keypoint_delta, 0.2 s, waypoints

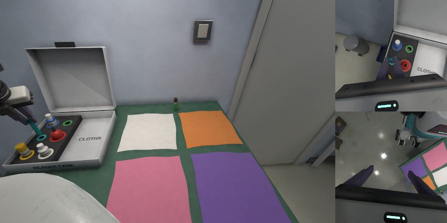R 386 23 -39, 0 100 0, -79 0 62, 128. L -536 364 444, -23 89 39, 87 0 49, 17. Base. Head 38 36. Camera 495, 0 59 81, 100 0 0

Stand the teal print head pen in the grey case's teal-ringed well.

R500500500 L500506500496500498504500502 B500500500 E499500
